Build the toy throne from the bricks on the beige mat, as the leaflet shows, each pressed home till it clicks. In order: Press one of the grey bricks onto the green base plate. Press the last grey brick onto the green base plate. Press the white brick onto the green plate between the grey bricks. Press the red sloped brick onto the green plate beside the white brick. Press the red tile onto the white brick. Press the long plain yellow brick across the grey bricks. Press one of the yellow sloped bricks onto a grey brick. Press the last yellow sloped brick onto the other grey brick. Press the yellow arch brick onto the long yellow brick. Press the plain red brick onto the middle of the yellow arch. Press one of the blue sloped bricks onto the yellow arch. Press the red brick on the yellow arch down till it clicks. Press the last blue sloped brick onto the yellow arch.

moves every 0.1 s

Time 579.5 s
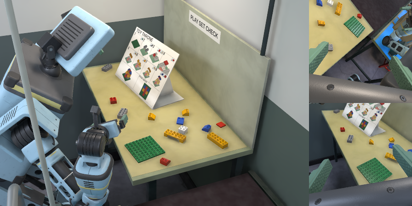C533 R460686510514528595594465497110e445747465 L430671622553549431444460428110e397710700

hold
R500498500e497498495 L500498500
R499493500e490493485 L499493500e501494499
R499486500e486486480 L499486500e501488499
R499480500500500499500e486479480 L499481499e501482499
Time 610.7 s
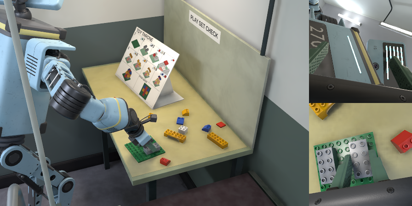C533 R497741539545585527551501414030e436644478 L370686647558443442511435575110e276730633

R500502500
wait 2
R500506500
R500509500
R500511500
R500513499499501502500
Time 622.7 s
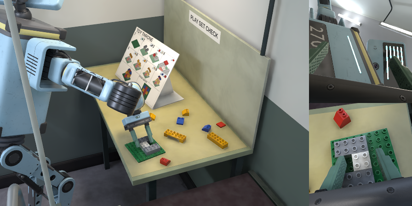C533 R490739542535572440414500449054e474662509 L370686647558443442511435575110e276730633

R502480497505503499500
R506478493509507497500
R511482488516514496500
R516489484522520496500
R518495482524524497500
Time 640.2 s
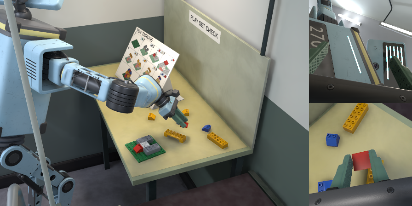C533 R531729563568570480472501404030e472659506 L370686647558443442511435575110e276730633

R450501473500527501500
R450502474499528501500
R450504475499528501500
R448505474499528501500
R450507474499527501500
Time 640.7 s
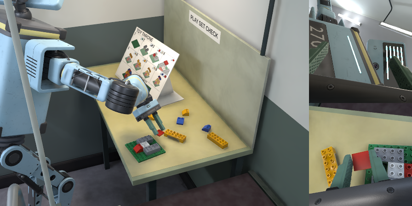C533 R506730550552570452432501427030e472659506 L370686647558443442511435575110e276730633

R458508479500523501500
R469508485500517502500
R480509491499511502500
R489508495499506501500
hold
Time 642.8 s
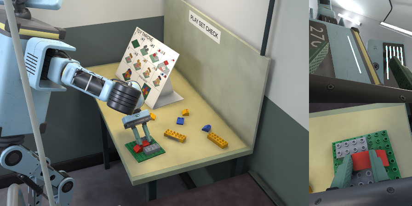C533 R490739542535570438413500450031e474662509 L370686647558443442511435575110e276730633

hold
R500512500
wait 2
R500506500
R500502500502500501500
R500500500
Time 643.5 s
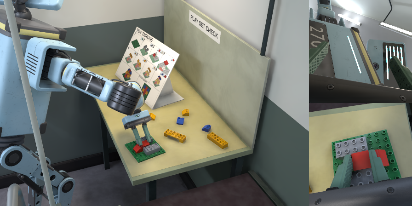C533 R490739542535571439413500450031e474662509 L370686647558443442511435575110e276730633

hold
hold
R500500500500500500513
hold
hold
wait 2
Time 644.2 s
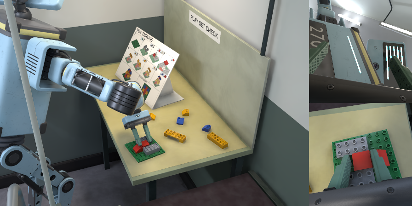C533 R490739542535571439413500450043e474662509 L370686647558443442511435575110e276730633

hold
R500497500
R500490500
R504484500
R511479501
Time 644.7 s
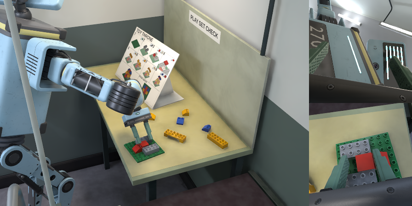C533 R491735542535571439413500450044e473661507 L370686647558443442511435575110e276730633

R524481504500499500500
R539487506499498500500
R549493507499498499500
R551496508499498499500
R551498508
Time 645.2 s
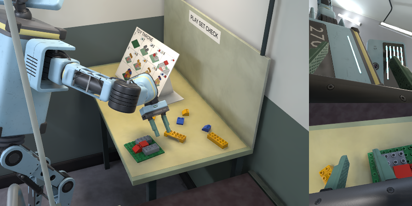C533 R512728545537570439415500448044e474660510 L370686647558443442511435575110e276730633

R551499508500497499500
R551500508499497499500
R552502508499497499500e512503524
R552504509
R552504509500497499500
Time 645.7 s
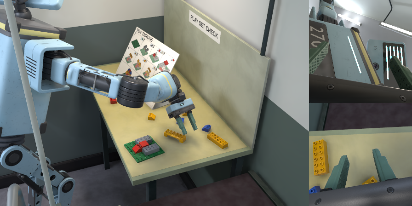C533 R538728549540569440417500445044e480662521 L370686647558443442511435575110e276730633

R551507508499497499500
R551508508499497499500
R543509507
R533510506500498499500
R521510504
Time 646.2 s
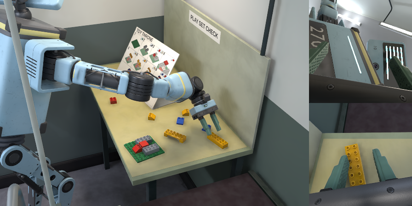C533 R565732553543568440419500442044e485668540 L370686647558443442511435575110e276730633

R511509502
R505506501
hold
R500501501
hold
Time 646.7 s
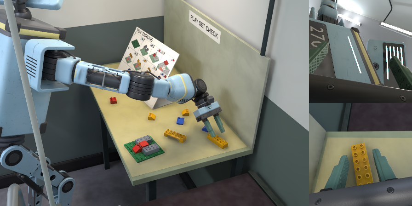C533 R569734553544568441419500441044e486670544 L370686647558443442511435575110e276730633

hold
R502504501499499500510
R503509501499498500500
R502513501
R501514500
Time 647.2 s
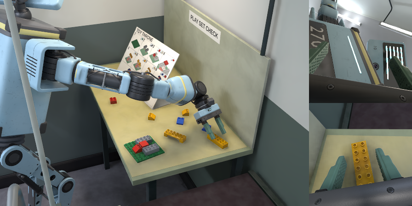C533 R569738554545567441420500440054e485672546 L370686647558443442511435575110e276730633

R500512501
R500508500
R500505500
hold
hold
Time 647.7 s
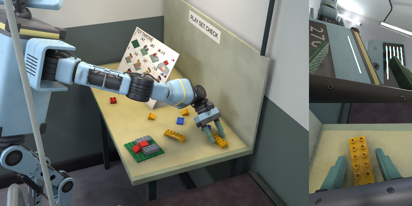C533 R569742554545567441420500439054e485674548 L370686647558443442511435575110e276730633

hold
R500499500500500500460
R500500500500500500460
R500500500500500500460
R500500500500500500469
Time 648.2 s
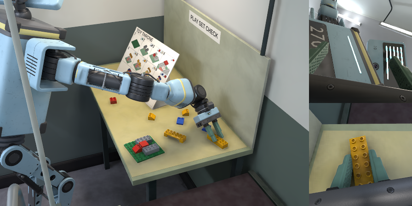C533 R569742554545567441420500439030e485674548 L370686647558443442511435575110e276730633

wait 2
R500497500
R500491500
R498483500
R495476500
R486475498
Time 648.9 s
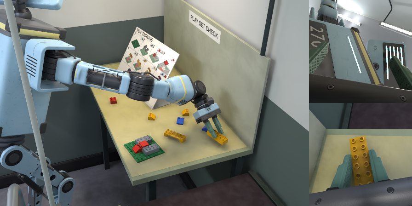C533 R568735554545567441420500439030e485670544 L370686647558443442511435575110e276730633

R471480496500501500500e498482468
R460486494500502500500
R454490494500503500500
R452493494500503501500
R451496494500503501500
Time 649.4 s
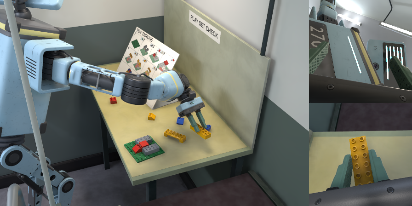C533 R547727551543567440419500442030e482663525 L370686647558443442511435575110e276730633

R451498494499503500500
R451499494499503500500
R451500493500503501500
R451501494500503501500
R451503494500503500500
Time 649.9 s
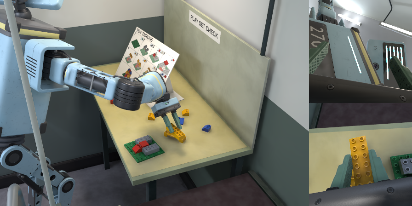C533 R520727548540567438416500446030e477661514 L370686647558443442511435575110e276730633

R450505494500503500500
R456506494499503501500
R465508496
R477509497
R487509498500501500500
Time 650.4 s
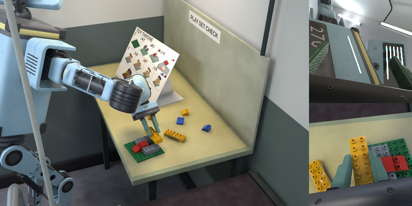C533 R499730546538567436414500448030e475662511 L370686647558443442511435575110e276730633

R494507499
R498503500
hold
hold
R499504500
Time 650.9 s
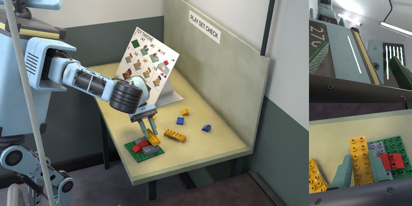C533 R497732546538567436414500449030e475662511 L370686647558443442511435575110e276730633

R498508500501501501500
R498508500
R498505500
R499504500
R499504500
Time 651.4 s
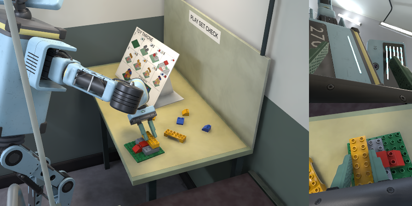C533 R496735546537568436413500450030e475663512 L370686647558443442511435575110e276730633

hold
R500502500500500500500
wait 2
R500506500
R500509500
R500512500501500501500
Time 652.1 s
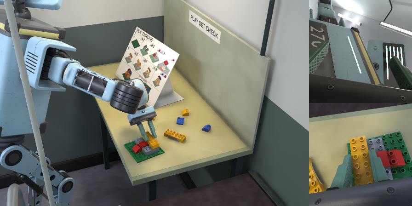C533 R496736546538567436413500450030e476664513 L370686647558443442511435575110e276730633

R500514500
R500514500
R500515500
R500515500503500503500
R500514500
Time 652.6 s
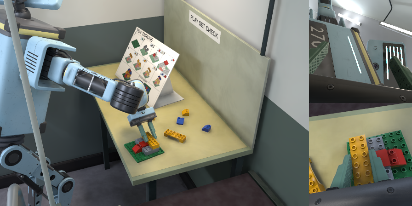C533 R496737546537566435413500450030e476665513 L369686647558443442511435575110e276730633

hold
hold
R500506500502500502500
R500501500
R500500500501500501500
hold
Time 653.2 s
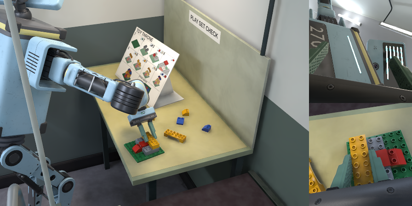C533 R496737546537567436413500450030e476664513 L370686647558443442511435575110e276730633

hold
hold
R500500499501500501514
hold
R500500500500500500500
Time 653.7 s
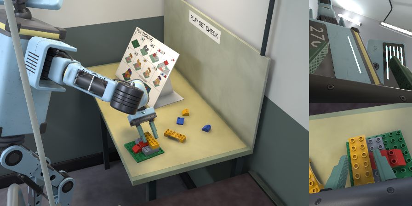C533 R496737545537568436413500450044e476664512 L370686647558443442511435575110e276730633

hold
hold
R500494500
R501487501500499501500
R504481505501498503500
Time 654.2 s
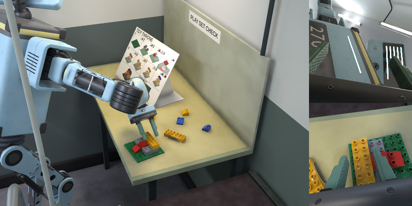C533 R497733546537568437414499449044e475663511 L370686647558443442511435575110e276730633

R508480512502496506500
R516485525504491512500
R523492536505486518500e509496515
R527496543507484519500
R528498544508483519500
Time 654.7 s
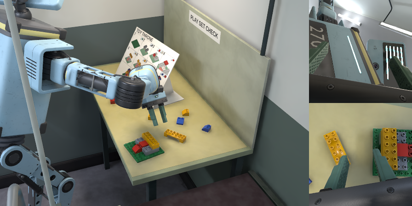C533 R508727563528583451430483431044e478661516 L370686647558443442511435575110e276730633

R527501542508482518500
R527503543509481517500
R527504544510480516500
R527505543511480515500e509499526
R527506543511480513500e508501528
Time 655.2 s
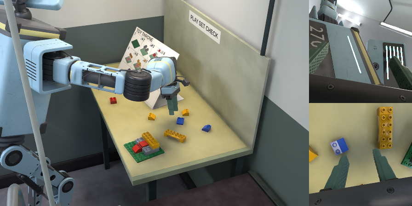C533 R523729587514596475466481408044e484661530 L370686647558443442511435575110e276730633

R526506541511480512500e507505530
R525509539511480511500e506507533
R523510537512481509500
R518511529510485506500
R513511521507489504500
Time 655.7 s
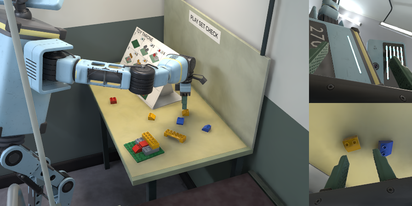C533 R535732605502600496498496400044e487665548 L370686647558443442511435575110e276730633

R508510512504494502500
R504509506502497501500
R502505503
hold
hold
hold
